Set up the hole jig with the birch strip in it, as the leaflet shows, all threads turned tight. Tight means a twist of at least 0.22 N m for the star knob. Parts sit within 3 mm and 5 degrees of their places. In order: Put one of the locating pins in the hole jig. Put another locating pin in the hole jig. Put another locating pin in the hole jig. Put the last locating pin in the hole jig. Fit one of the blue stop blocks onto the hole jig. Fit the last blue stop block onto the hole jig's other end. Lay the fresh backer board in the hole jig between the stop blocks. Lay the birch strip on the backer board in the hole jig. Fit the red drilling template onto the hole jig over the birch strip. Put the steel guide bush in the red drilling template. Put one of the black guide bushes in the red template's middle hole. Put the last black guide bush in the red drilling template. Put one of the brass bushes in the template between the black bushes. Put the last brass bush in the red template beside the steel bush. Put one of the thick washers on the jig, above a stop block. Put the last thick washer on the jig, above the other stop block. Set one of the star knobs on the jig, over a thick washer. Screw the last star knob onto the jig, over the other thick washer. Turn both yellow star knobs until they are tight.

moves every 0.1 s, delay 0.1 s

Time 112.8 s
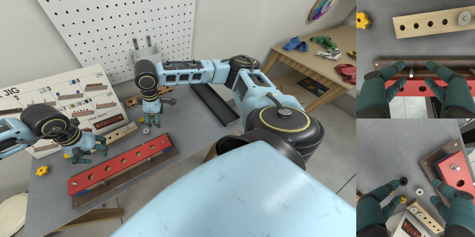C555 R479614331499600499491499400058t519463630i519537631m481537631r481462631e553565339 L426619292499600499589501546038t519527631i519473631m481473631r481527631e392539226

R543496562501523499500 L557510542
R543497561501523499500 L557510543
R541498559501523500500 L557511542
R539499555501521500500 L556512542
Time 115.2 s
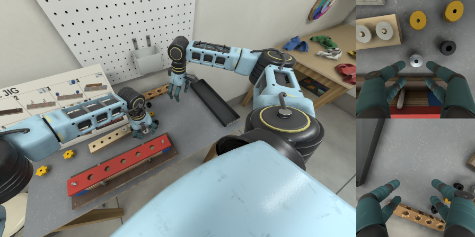C555 R502614366500600500447500415058t519463630i519537631m481537631r481462631e572559334 L463632321500600500589500546038t519527631i519473631m481473631r481527631e425553259

L500516499
L500516499
L500511499
hold
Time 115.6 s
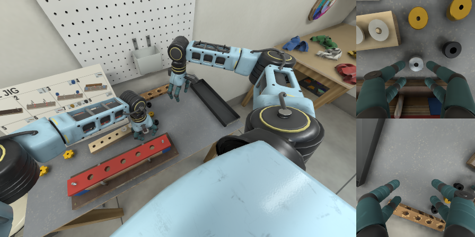C555 R502614366500600500447500415058t519463630i519537631m481537631r481462631e572559334 L463637322500600500589500546038t519527631i519473631m481473631r481527631e426555260

hold
hold
hold
Lt500488500i500512500m500512500r500488500
hold
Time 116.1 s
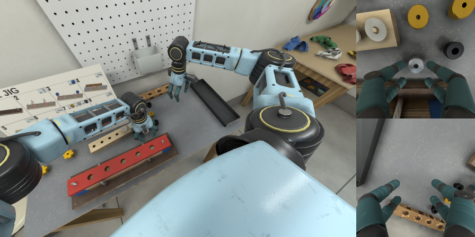C555 R502614366500600500447500415058t519463630i519537631m481537631r481462631e572559334 L463638322500600500589500546037t519527631i519473631m481473631r481526631e426556260

Lt500488500i500513500m500512500r500488500
Lt500498498i500506497m500503498r500497498
Lt500492496i500516493m500510495r500490495
Lt500485492i500525487m500517490r500483490
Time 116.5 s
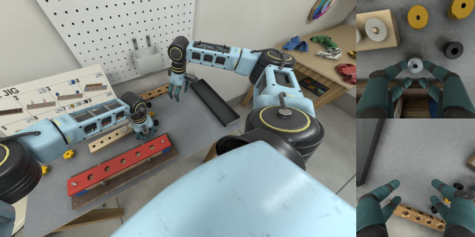C555 R502614366500600500447500415058t519463630i519537631m481537631r481462631e572559334 L463638322500600500589500546026t519521632i519479632m481485630r481515630e426556260

Lt500483493i500525488m500517491r500483491
Lt500481493i500527488m500513493r500487493
Lm500511495r500489495
hold
Lt500483494
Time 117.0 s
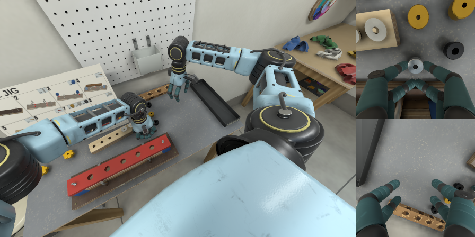C555 R502614366500600500447500415058t519463630i519537631m481537631r481462631e572559334 L463638322500600500589500546023t519519630i519480631m481494626r481505626e426556260

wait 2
Rt500512500i500488500m500488500r500512500 L499490497
R499499499 L497479494
R493496499t500512500i500488500m500488500r500512500 L492465485
R484493499502500500500t500504501i500495500m500495500r500505500 L486456474e471466485
